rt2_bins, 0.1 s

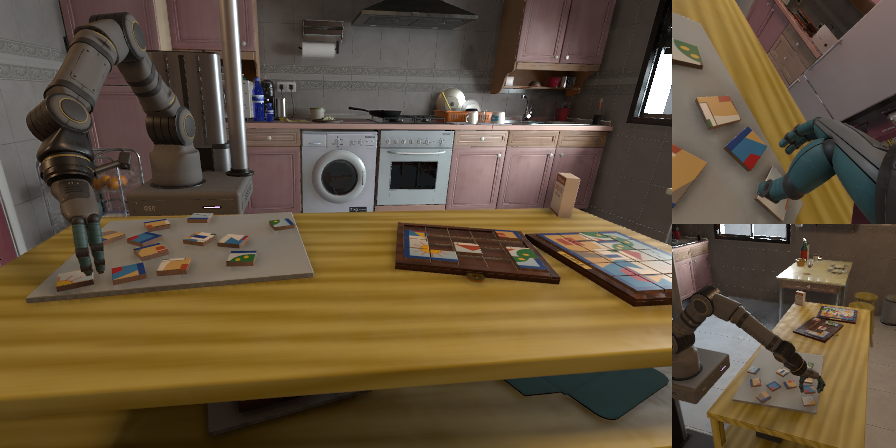R 605 37 867, 1 1 -100, 90 43 1, 51, tips 13 7 105, 18 71 106, 3 71 106. Base. Camera 1123 327 1095, -94 12 -33, 12 99 2

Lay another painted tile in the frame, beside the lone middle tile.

0 128 128 128 128 128 128 93 128 128 128 128 128 128 128 128 128 128 120 128
